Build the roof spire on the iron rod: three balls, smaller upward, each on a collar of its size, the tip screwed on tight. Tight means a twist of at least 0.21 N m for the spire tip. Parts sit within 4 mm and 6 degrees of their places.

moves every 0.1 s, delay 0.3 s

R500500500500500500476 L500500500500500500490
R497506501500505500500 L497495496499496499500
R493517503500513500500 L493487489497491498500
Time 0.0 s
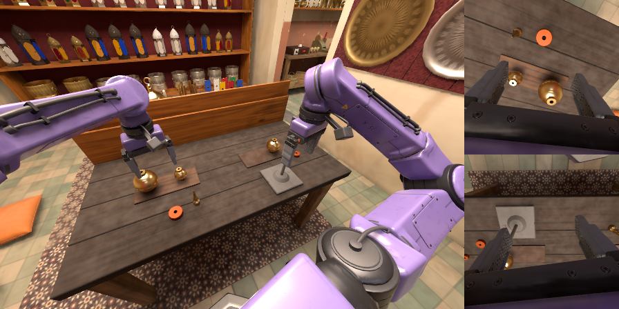C541 R551583340500600500416500445094e613570302 L443589336500600500416500446094e434528253 E467541

R487533505500525500500 L486475480495482496500
R482547508500536500500 L480463471493474494500
R478558509500543500500 L476454464492467492500
R476562511501547500500 L474448460491464490500
R477559510501544500500 L473446458492462489500
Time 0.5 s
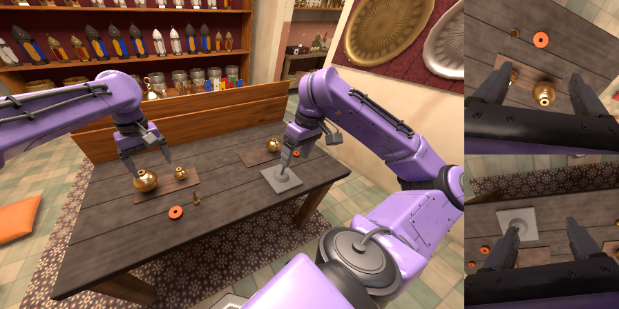C541 R549590341500600500407500462070e613572303 L440584332503600497424500434084e433526250 E467541

R481549508501538501500 L473445458493462488500
R487535506501527501500 L473445459494461487500
R492520503 L473444459495461486500
L473444460496461486500
L473446462498463486500
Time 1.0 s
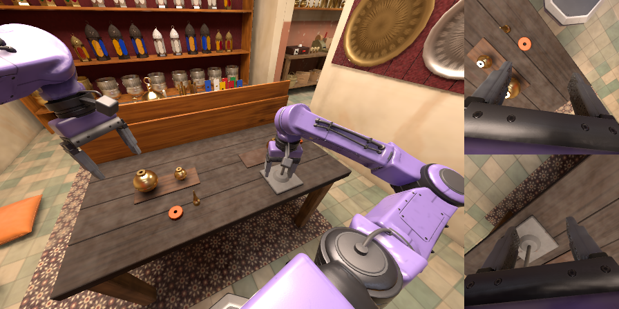C542 R541610345501600500401501514070e612574305 L430565317520598493463501407084e427518238 E467541

L476452467499467488500
L480461473500473490500
L487473482500481493500
L493485489
L497493496
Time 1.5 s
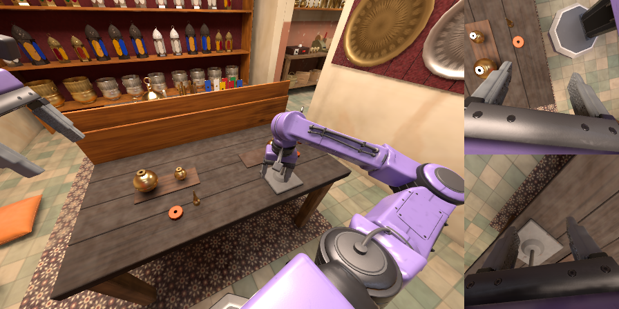C541 R540613345500600500402500521070e612574305 L421545304537593504509501400084e422514223 E467541

hold
hold
hold
hold
B500500498
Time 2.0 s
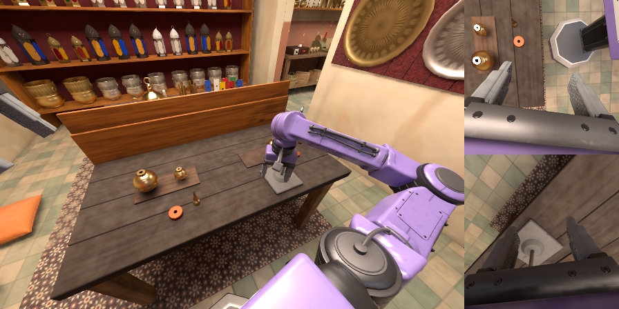C541 R540613345500600500402500521070e612574305 L419541301540592507518500402084e421513220 E467541

B500500493
B500500486
B500500478
R501500500 B500500470
B500500463
L501500500 B500500456
R501500499 B500500450
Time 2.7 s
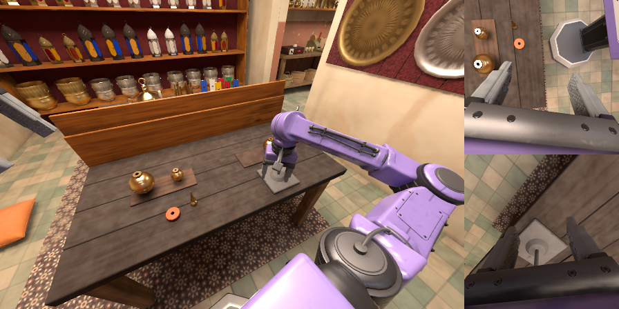C541 R540613345500600500402500521070e613574304 L419542302540591507518500402084e421513221 E467541

B500500444
B500500438
R501500500 B500500432
B500500427
R501500500 L501500501 B500500423
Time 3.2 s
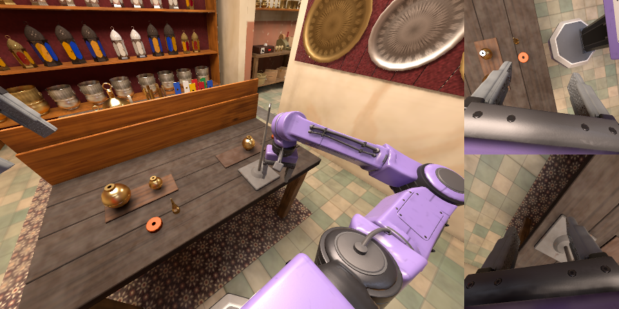C541 R540613345500600500402500520070e614574303 L419542302540592507518500402084e421513222 E467541

B500500419
B500500415
B500500412
B500500410
B500500409
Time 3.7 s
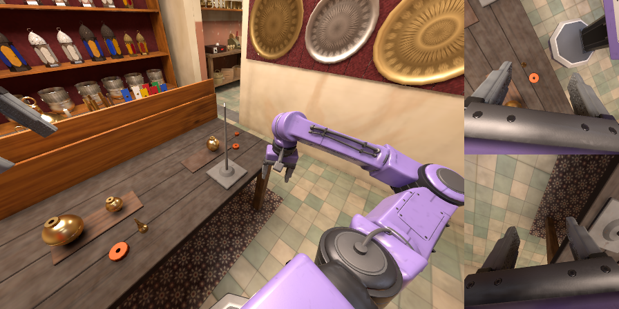C541 R541613345500600500402500521070e615574301 L419542302540592507518500402084e421513223 E467541

R501500500500501500500 B500500408
B500500407
B500500406
B500500407
R500499499 B500500409
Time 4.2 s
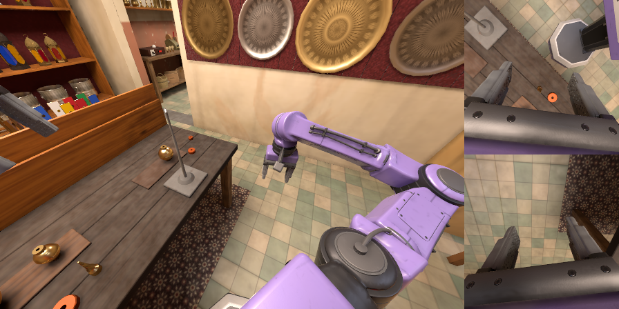C541 R541613345500600500402500521070e615574301 L419542302540592507518500402084e421513223 E467541

B500500412
B500500414
B500500417
B500500421
R500500500 B500500425
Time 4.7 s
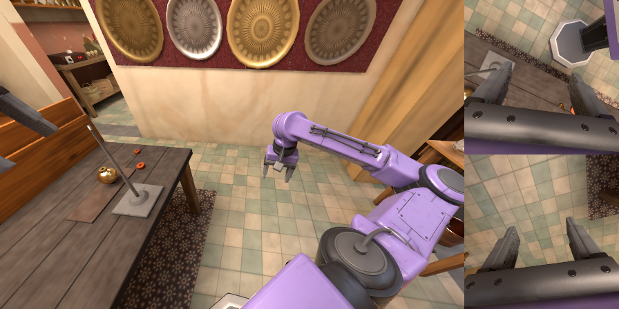C541 R541613345500600500402500521070e615574301 L419542302540592507518500402084e421513223 E467541

B500500430
R499500500 B500500435
B500500442
L499500499 B500500448
B500500454
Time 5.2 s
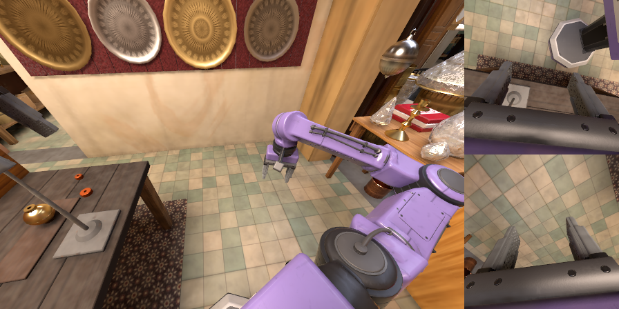C541 R541613345500600500402500521070e614574302 L419542302540592507518500402084e421513222 E467541

R499500500 B500500460
R499500500500499500500 B500500468
B500500475
L499500499 B500500483
R498499500 B500500490
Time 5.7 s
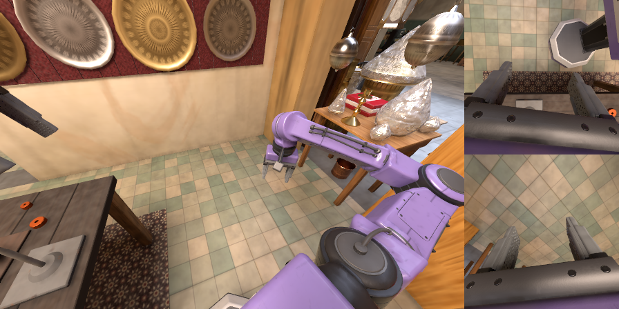C541 R540613345500600500402500521070e613574304 L419542302540592507518500402084e421513221 E467541

B502500497
L499499499 B509500500
R499500500 B519500500
B531500500
B542500500
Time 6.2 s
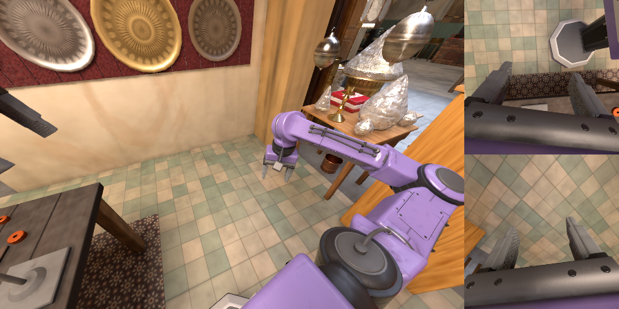C541 R540612345500600500402500521070e612574306 L419541302539592507518500402084e420513221 E467541

L498502503 B552500500
B560500500
B566500500
B571500500
B573500499
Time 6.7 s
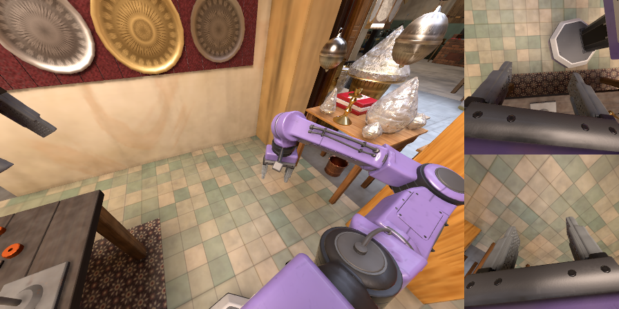C541 R540612345500600500402500520070e610574308 L419541301540592507518500402084e419513223 E467541

B574500499
B573500499
B570500499
B565500499
B558500500
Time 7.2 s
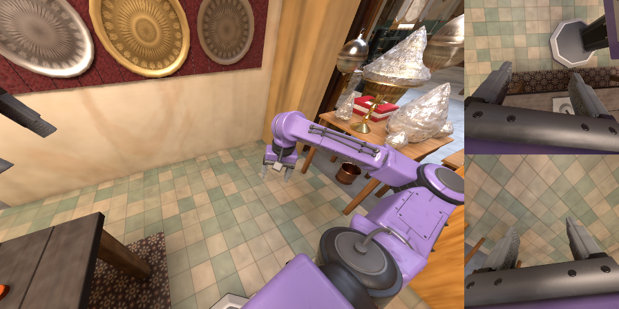C542 R540613345500600500402500521070e610574308 L419542301540592507518500402084e419513223 E467541

B550500500
B540500500
B530500500
B518500500
B507500501
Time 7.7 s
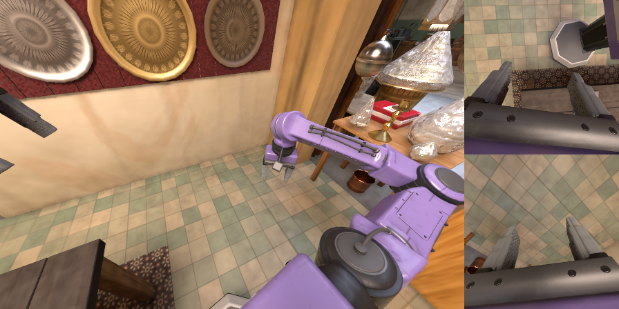C542 R540613345500600500402500521070e612574306 L419542301540591507518500402084e420513221 E467541

B501500505
B499500513
B500500523
L498501500 B500500533
R498500501 B500500541
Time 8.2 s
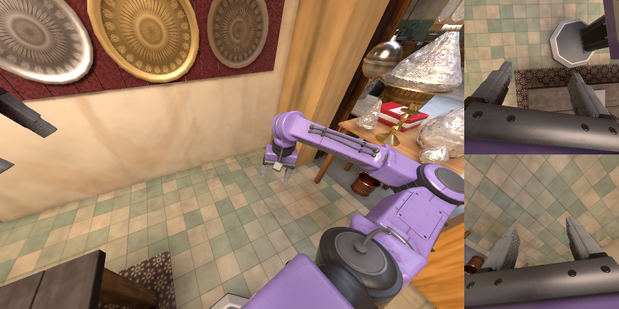C541 R540613345500600500402500521070e611574306 L419541301540592507518500402084e420513220 E467541

B500500549
L500499498 B500500556
L499499499500499500500 B500500563
R499500500 B500500569
R499500500 B500500574
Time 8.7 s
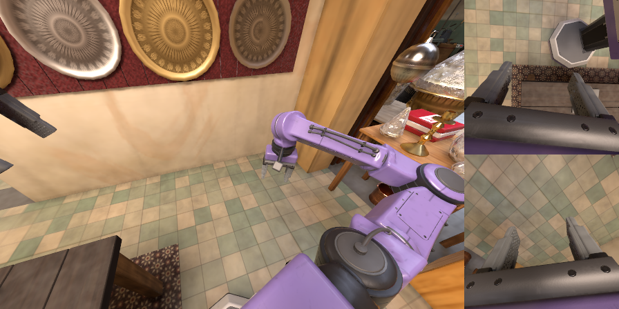C541 R540613345500600500402500521070e610574308 L419542301540592507518500402084e421513218 E467541

L499500499 B500500579
B500500584
B500500587
R499500500 L500500499 B500500589
B500500590
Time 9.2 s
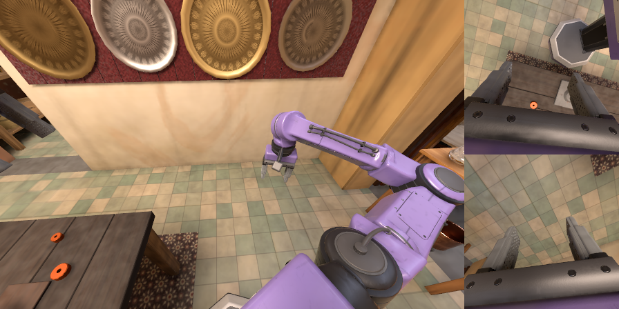C541 R540613345500600500402500521070e609574309 L419541301540592507519500402084e421513217 E467541

B500500592
B500500591
B500500590
B500500587
B500500584
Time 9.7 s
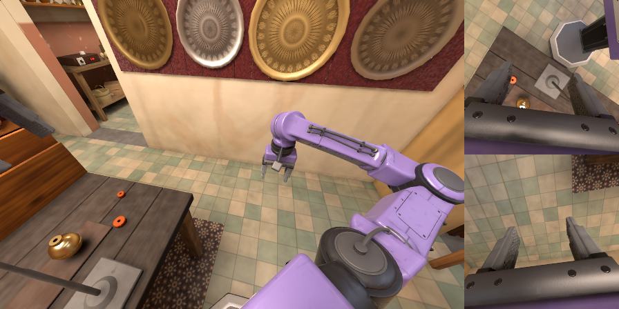C541 R540613345500600500402500521070e609574309 L419542301540592507519500402084e421513216 E467541

B500500580
B500500575
B500500569
B500500562
R501500500 B500500556
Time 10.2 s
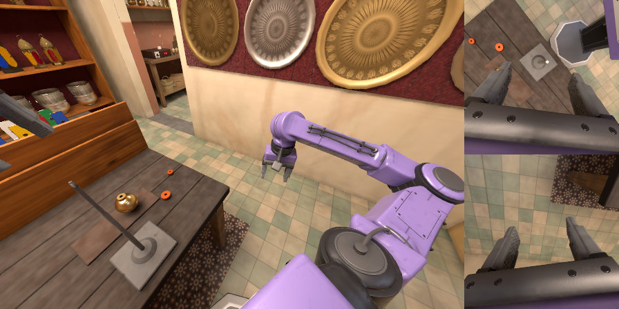C541 R540613345500600500402500521070e610574308 L419542301540592508519500402084e421513217 E467541

B500500548
L501500501 B500500540
R501500499 B500500531
B500500523
B500500514
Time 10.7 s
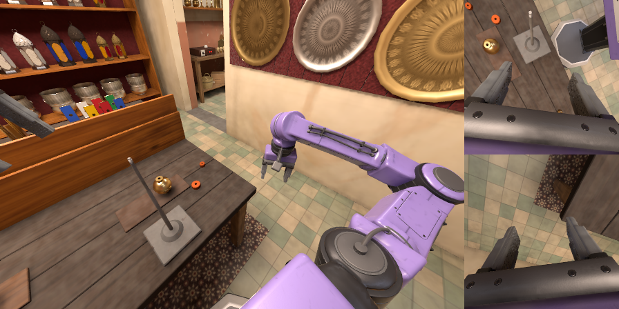C541 R540613346500600500402500520070e611574307 L419542301540592508519500402084e421513218 E467541

R502500500 L501500501500501500500
hold
hold
hold
hold
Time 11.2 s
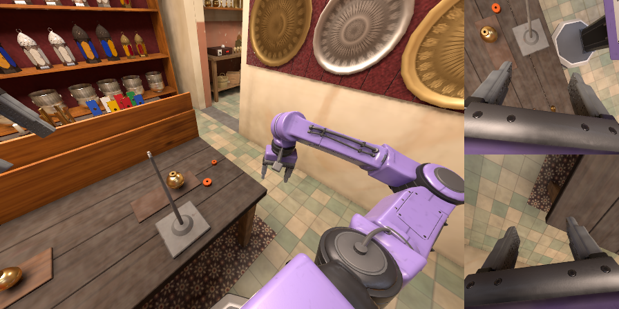C541 R540613345500600500402500520070e612574305 L419542301540591507518500402084e421513220 E467541

hold
E504500
E524500
E555500
E590500
E613500
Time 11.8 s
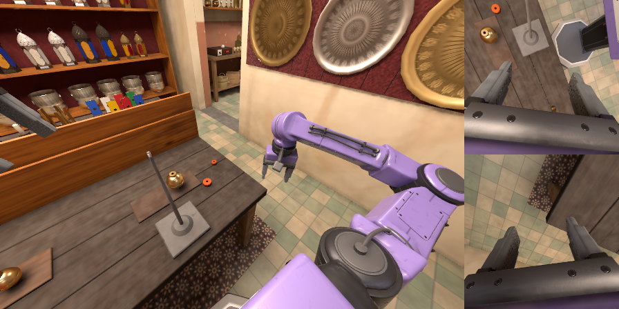C541 R541613345500600500402500521070e613574304 L419542302540592507517500402084e421513220 E467541

E618500
E602500
E569500
hold
hold
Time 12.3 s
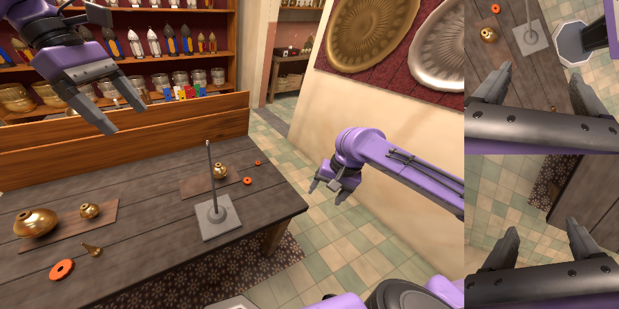C541 R587613315500600500422500562070e634574247 L459542331539592489472500404084e424513257 E493541

hold
hold
hold
hold
R495504509497504504500 L492508498499498499500
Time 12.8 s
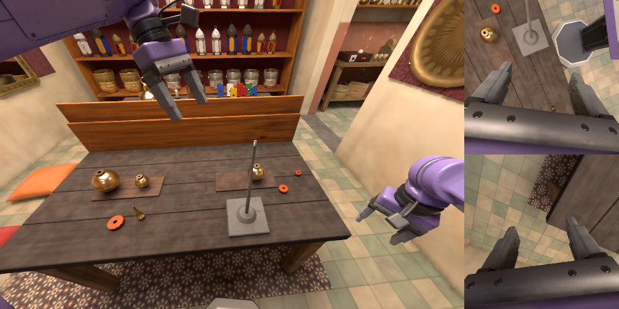C541 R601613298500600500434500575070e634574223 L478542336536592482455500411084e430513270 E504541

R490509519493509508500 L483517497499496497500
R482516534489516514500 L469530494498493495500
R475522546486522520500 L458539494497492493500
R470525555486526524500 L451546492497490492500
R467527560486528527500 L447549491496489491500e436517482
R466527563488529529500 L447551490497489491500e419534486
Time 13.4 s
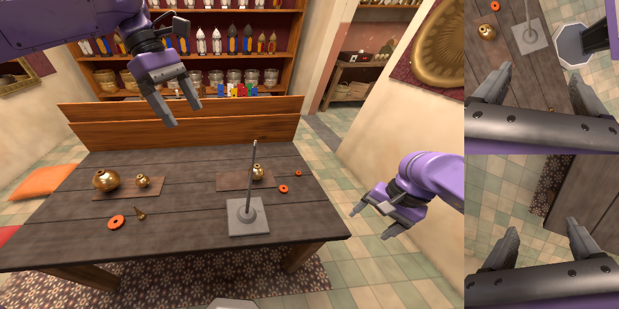C541 R597616306488599492444500583070e635577234 L471548335540590482460500408084e423512266 E504541

R466526565490529530500 L447552490497489491500e407553491
R466526567493530531500 L446552491498489491500e407568492
R466525568495530531500 L446552491498489491500e413581490
R468525569498530532500 L447551491498489491500e422593488
R469524570500530532500e483532526 L447551491498489491500e434603485
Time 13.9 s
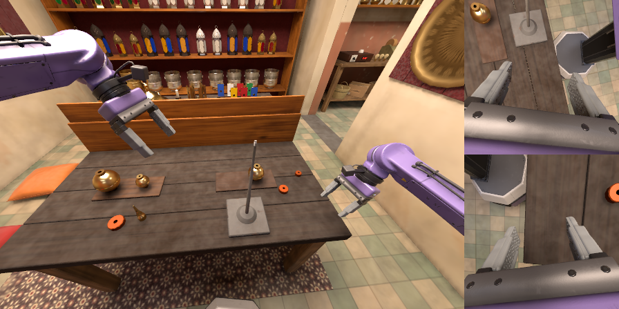C541 R585626329450586488477500597070e631585254 L451567332553583485473500404084e395524261 E504541

R470525567502528530500e482534522 L447552492498489491500e447612483
R471527562503526526500e481534519 L446552492499489490500e463615481
R474527547504520519500 L446552492499488490500e477611479
R479525532503513513500 L446552492499488491500e490598475
R486517518 L446553491499488491500e498578470
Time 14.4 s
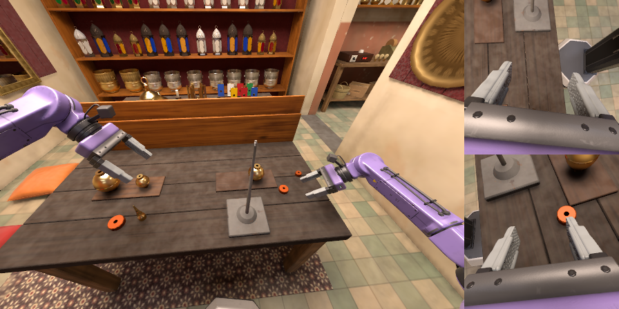C541 R573635353420560510513501599070e625596264 L432586329565576492487500401084e370562255 E504541

R493510509502504503500 L444553491499488491500e502557466
L443552491499488491500e503538464
R499501501 L442551491500488491500
L443551491500489491500
L444551491501489491500
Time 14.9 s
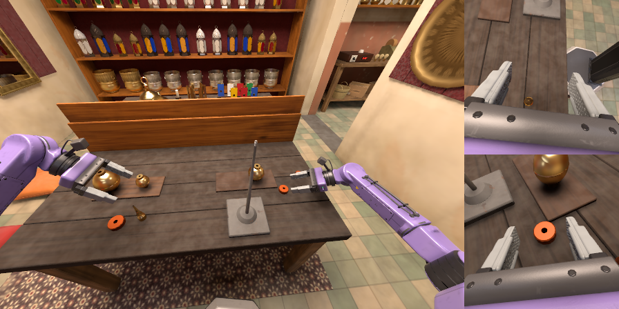C541 R568642362416550521524500597070e621602267 L412605326575567502503500400084e368592245 E504541

L444552492501489491500
L445552492501489491500e508522487
L448553493502489492500e508521493
L455552494502490492500e508520498
L471548497501492494500
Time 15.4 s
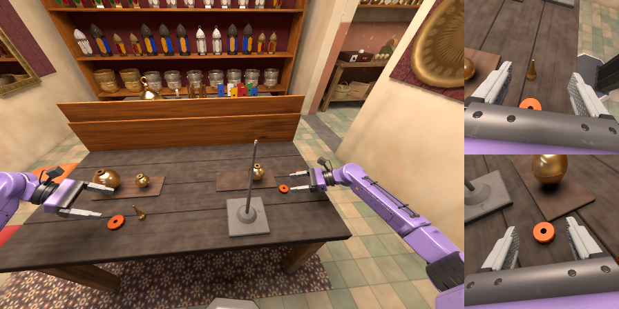C541 R568642362416550521525500597070e621602267 L391624324581557514517500401084e370601236 E504541

L487540500501495496500
L498527501
hold
hold
hold
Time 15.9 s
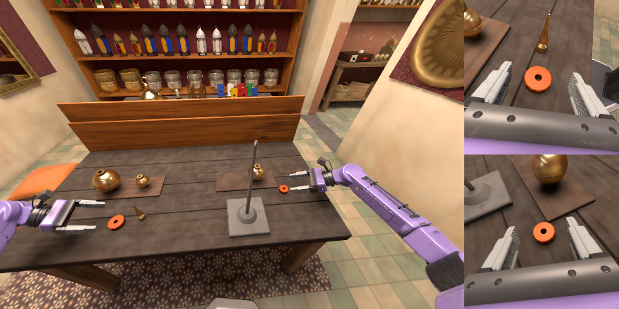C541 R568642362416550522525500597070e621602267 L380641322584550523526500404084e373607236 E504541

hold
hold
L507509502
L513517503e505511499
L519525505
L521526506500499500500
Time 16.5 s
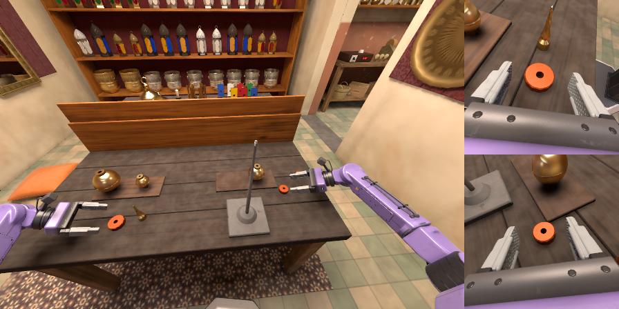C541 R568642362416550521525500597070e621602267 L380642323584550523527500404084e373608236 E504541

L519524505e503507499
L515520504e501502499
L510513502
hold
hold
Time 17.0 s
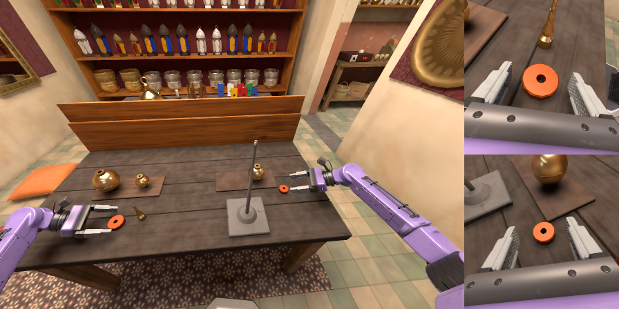C541 R568642362416550521525500597070e621602267 L387651324583550524527500404084e375611235 E504541

L501501500
hold
hold
L500500500500500500460
L500500500500500500460
L500500500500500500460
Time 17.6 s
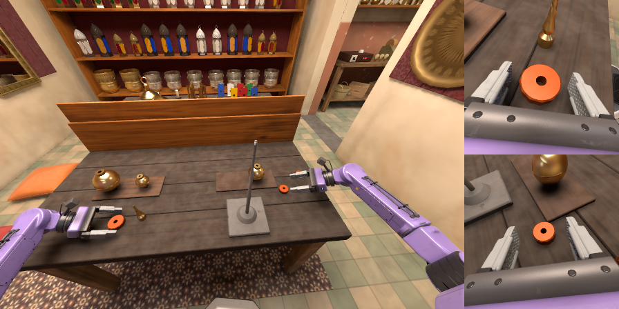C541 R568642362416550521525500597070e621602267 L389653325583550524528500404084e374611235 E504541

L500500500500500500460
L500498500500500500490
L500489500500500500490
L501476500500500500490
L505458501500501500500e495487494
L511445501e494485493
